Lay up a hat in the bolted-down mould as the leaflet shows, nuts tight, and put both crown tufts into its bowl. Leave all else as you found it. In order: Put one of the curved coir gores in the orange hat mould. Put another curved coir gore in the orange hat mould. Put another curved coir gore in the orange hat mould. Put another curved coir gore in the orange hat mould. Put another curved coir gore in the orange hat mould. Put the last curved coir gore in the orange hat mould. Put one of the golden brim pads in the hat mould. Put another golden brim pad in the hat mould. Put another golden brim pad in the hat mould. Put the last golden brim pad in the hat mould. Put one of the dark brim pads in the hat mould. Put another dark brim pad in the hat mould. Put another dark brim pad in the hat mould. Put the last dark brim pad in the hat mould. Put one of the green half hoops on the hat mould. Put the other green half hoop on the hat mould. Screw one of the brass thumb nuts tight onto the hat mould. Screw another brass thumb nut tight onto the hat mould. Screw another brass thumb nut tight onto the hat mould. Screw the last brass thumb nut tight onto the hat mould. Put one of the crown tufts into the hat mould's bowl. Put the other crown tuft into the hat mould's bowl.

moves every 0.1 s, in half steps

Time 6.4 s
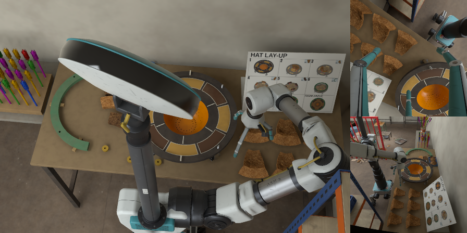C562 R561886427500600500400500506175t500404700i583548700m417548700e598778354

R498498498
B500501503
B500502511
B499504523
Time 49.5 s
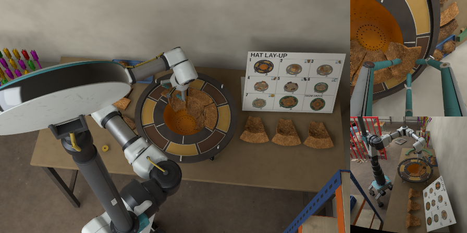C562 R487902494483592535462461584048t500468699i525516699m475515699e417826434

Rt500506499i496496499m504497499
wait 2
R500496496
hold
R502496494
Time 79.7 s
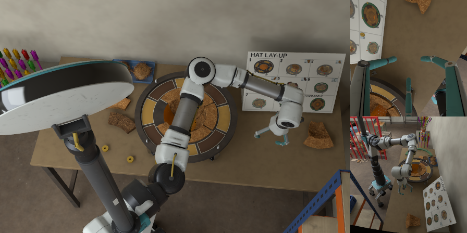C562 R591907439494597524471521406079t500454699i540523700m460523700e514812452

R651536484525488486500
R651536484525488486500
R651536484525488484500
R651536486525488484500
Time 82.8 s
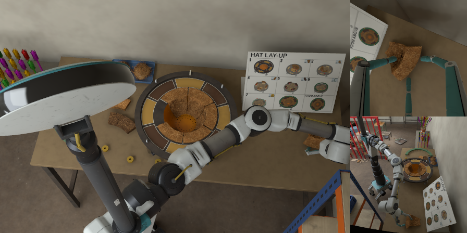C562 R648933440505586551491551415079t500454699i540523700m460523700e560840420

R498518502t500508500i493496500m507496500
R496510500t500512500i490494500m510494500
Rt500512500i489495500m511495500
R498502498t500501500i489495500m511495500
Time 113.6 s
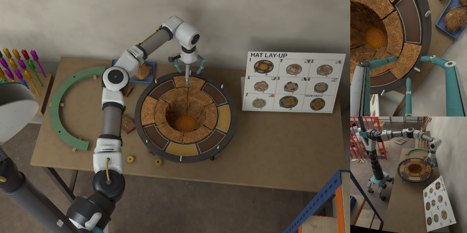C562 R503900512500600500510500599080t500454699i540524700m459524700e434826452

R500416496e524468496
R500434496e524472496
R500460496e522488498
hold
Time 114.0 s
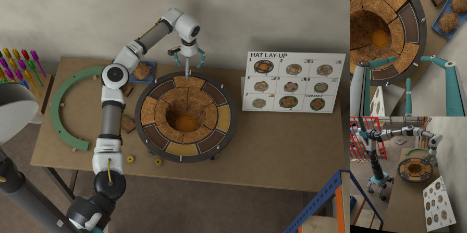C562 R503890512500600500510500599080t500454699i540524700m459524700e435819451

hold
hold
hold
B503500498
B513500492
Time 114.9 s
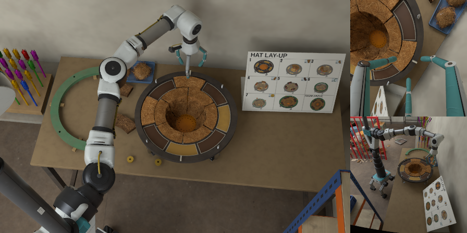C562 R505890515500600500519500598080t500454699i540524700m459524700e432819458

B561495460
B562495459
B559496461
B554496465
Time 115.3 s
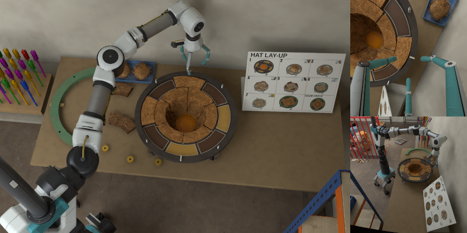C562 R508890518500600500530500595080t500454699i540524700m459524700e429819471

B545497471
B533497478
B519499487
B507500495
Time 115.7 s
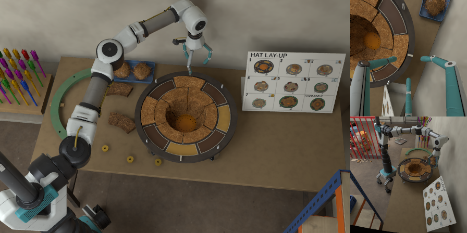C562 R509890520500600500536500593080t500454700i540524700m459524700e428819478

hold
hold
hold
hold
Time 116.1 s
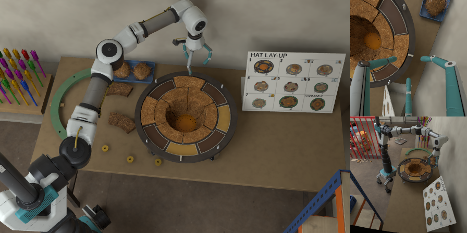C562 R509890520500600500536500593080t500454699i540524700m459524700e428819478

hold
hold
R501486482502506500500
R503472464504514500500
R507452441510524501500
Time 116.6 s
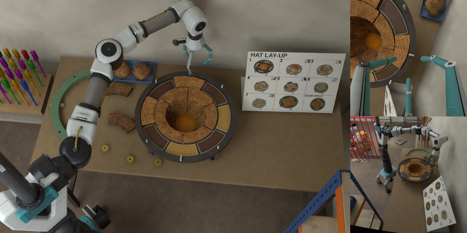C562 R510889518500600501539499592080t500454699i540524700m459524700e427818478

R510438427518534501500
R513428419532544501500
R514424421546552502500
R519430434558554501500
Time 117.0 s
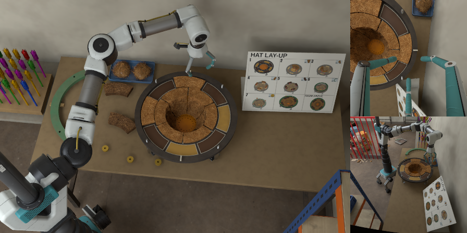C562 R512878507501598517559485579080t500454699i540524700m459524700e422809477

R524440454566552497500e484432479
R530450475570550492500e484434477
R535456489569548488500e486444479
R538460495569550486500
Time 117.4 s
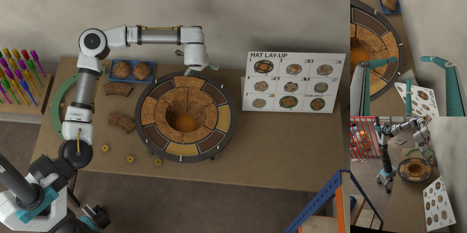C562 R517868504514584553578457546080t500454699i540524700m459524700e417796473

R540464497567552486500
R530466496563556487500
R513468493559560491500
R479464492550564504500
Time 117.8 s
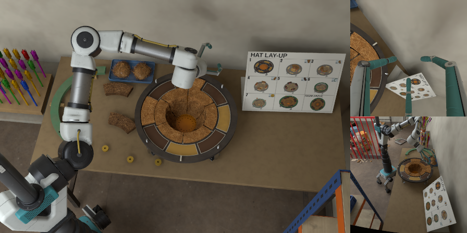C562 R525860506540557571582442500080t500454700i540524700m459524700e411790471

R445456492544564519500e390456477
R423442494537554531500e386436457
R417428493531542538500
R435418487527530542500
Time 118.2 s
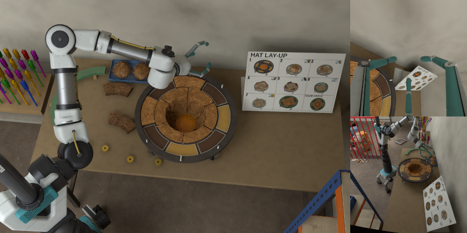C562 R515851505556548567582459461080t500454699i540524700m459524700e392780464

R454416482527526542500
R474424480525522538500
R488436481521520532500
R497450482516514525500
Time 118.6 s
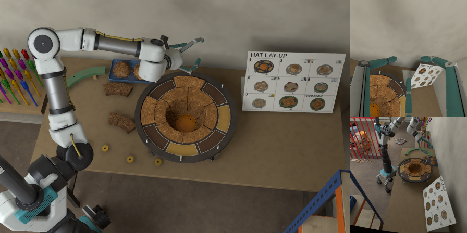C562 R508838502554551567582486445080t500454699i540524700m459524700e385768453

R501464484511512517500
R501478490507506511500e509486487
Re508494495
hold
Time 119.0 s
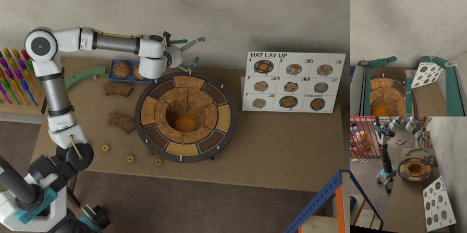C562 R508834501553552567580495440080t500454699i540524700m459524700e386764449

hold
hold
Rm501499500
Rt500512504i494497504m506496504
Rt500548506i481492510m518489510
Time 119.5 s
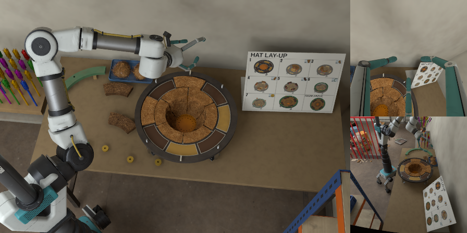C562 R509834501553552567580495440076t500457701i539523701m461522701e386764449

Rt500581497i466486512m532481512
Rt500598475i465486508m532480508
Rt500570471i476490502m521487502
Rt500534480i491496500m508495500
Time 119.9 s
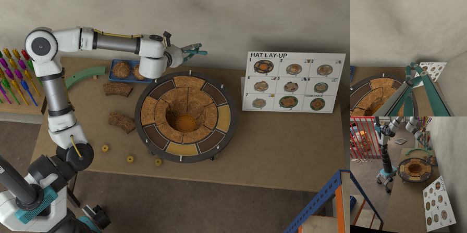C562 R509834500553552567580495440041t500565684i503509713m494502713e386764449

Rt500507495i492496499m508496499
Rt500507494i498499500
R498500496500502500500i495498499m504499500
R484510497500504498500i496497499m502501500
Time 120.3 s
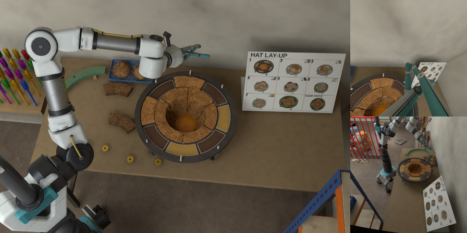C562 R508834500553552567580495440047t500578674i500509713m499497713e386764449

R462524497496508494500
R432546498493514489500m500502500
R407564496489520485500m501502500
R387582495489524483500e347596515
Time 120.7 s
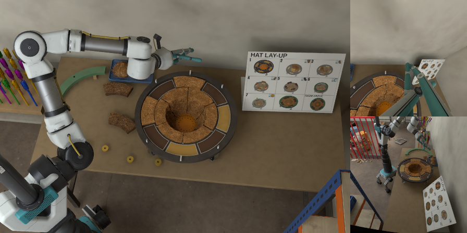C562 R500841500560551561575489435048t500579673i498508713m499497713e371771451

R377592494486526481500e335610495
R371600490486526479500e339608471
R371602490486528477500e361582447
R371602492488528475500e402540436
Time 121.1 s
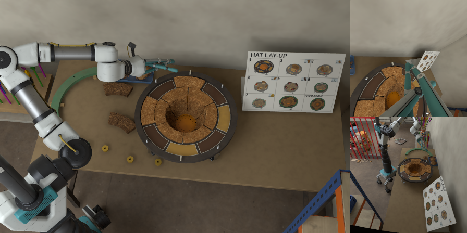C562 R479858498575547547562475426048t500579673i498508713m499497713e343789447

R371600494490526475500e441506441
R371600494490526475500e465500459
R369600495490526475500e474516480
R369604493490526473500e470550498
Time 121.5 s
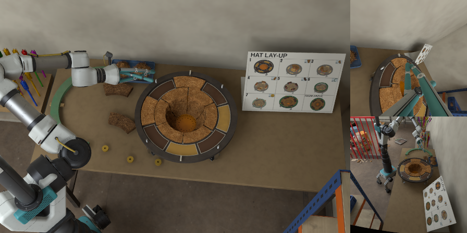C562 R458874497588536532545463419048t500579673i498508713m499497713e332793437

R373606492490524475500
R391610491492522477500
R415612491495518482500
R449616492497510488500
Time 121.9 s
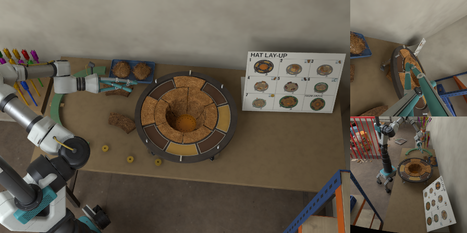C562 R439892495595523519528453416048t500579673i498508713m499497713e326808439

R476618496e497606536
R494620497
R500620498
R500614498
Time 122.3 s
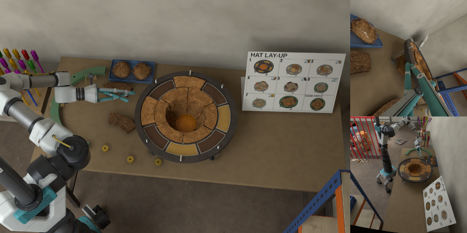C562 R436913495596521517525452416048t500579673i498508713m499497713e325826444

R500602496500500502500
R502576496
R502550498
R500526498
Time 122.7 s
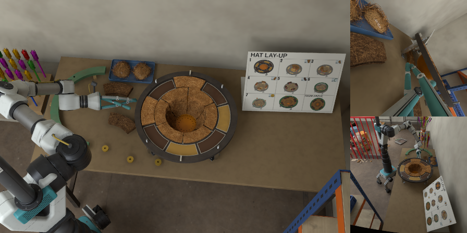C562 R436928495596521516525452416048t500579673i498508713m499497713e326839446

hold
hold
hold
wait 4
R500496500
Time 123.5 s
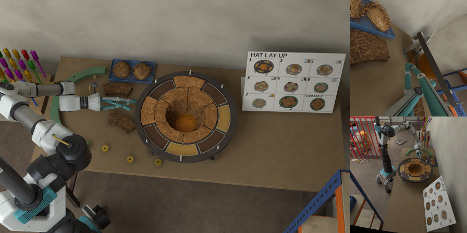C562 R436930495596522516525452416048t500579673i498508713m499497713e327840446

hold
hold
hold
R524498500e516506519
R546498504
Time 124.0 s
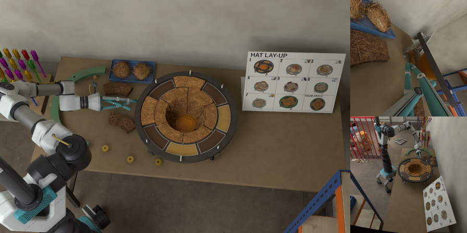C562 R436929495596522517525452416048t500579673i498508713m499497713e327840447

R569498506
R575498510
R579498510
R579500508
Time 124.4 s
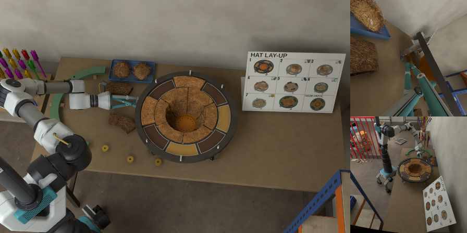C562 R449930497596522516525452416048t500579673i498508713m499497713e332843452

R579500508
R579500508
R577498510
R571498508498498500500e545522534
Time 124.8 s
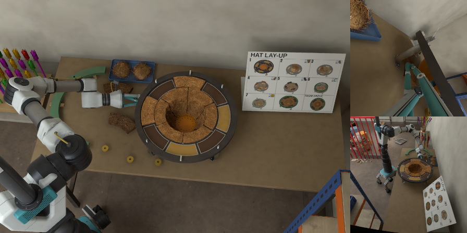C562 R462930499596522516525452416048t500579673i498508713m499497713e338848457

R553504506498498504500e536508529
R530510502499500510500
R514514499499500512500
R504514496497502514500
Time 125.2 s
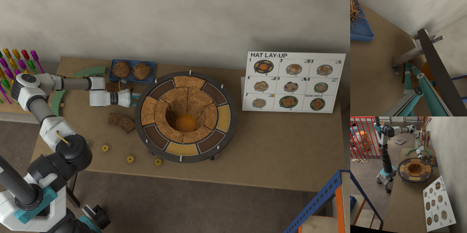C562 R469932501595526516527452416048t500579673i498508713m499497713e343848461

R495510488497508514500
R486506479499516514500
R477500468501524510500
R473498460501530510500m501502500
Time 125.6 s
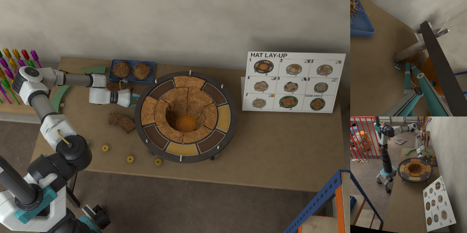C562 R467934497594533509524453415048t500579673i498508713m499497713e346841465

R471496458501534508500
R470496456501536508500
R470496454501536508500
R470494454501536508500
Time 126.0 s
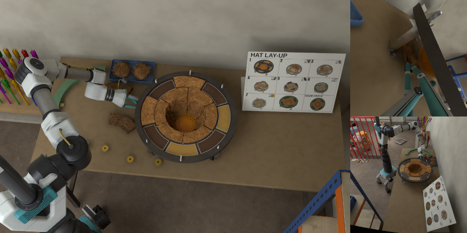C562 R462934489592537490509455411048t500579673i499508713m500497712e352832469

R472494454501536508500e531472516
R474494454501536508500e529478514
R474496454503536508500e533480515
R476496456503536508500
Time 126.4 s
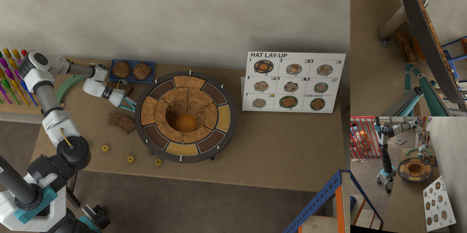C562 R457934480586541472492455411048t500579673i499508713m500497712e357826471

R481492461502530506500
R488486471502522504500
R492478481500512502500
R495472490
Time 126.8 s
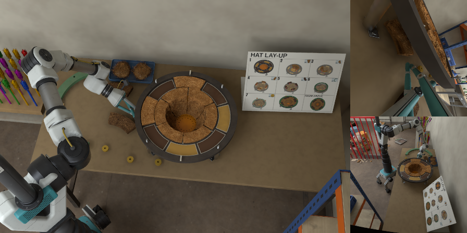C562 R454933474580544460481456412048t500579673i498508713m500497712e361822472

R486472501
R471478512e483498491
R450486524e467508485
R436492531e450526478
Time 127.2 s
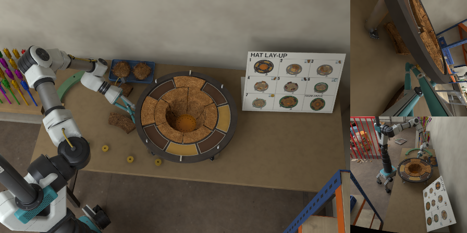C562 R450929476580544459480455413048t500579673i498508713m500497712e358819471

R427496534e442534473
R427498534e441540471
R436498529e456536478
R450498524
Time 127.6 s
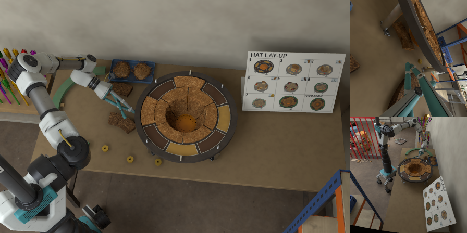C562 R438929482580544459480455413048t500579673i498508713m500497712e348824465

R471498514
hold
hold
hold
hold
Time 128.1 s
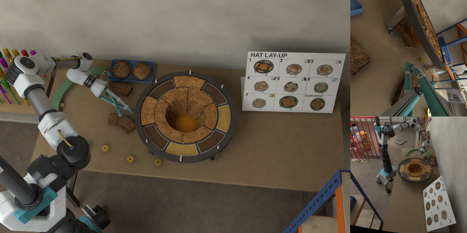C562 R434929484580544459480455413048t500579673i498508713m500497712e346825464

R500476496
R500452496
R500420496
R500398496
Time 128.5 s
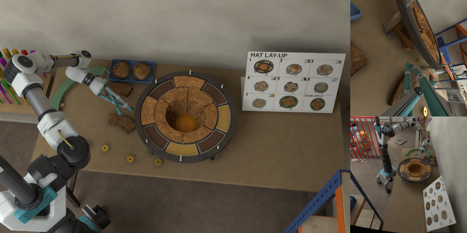C562 R434923484580544459480455413048t500579673i498508713m500497712e345820463

R500378496e500416478
R500372496e502412472
R500374494e504416470
R500386494e504428470
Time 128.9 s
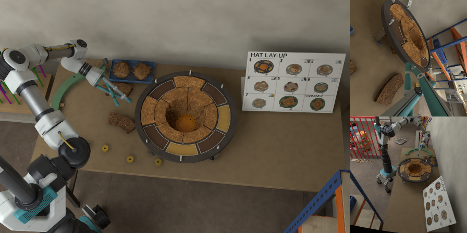C562 R434903484580545460481456413048t500579673i498508713m500497712e345804457

R500408496
R500434496500502498500
R500462498
R500482498
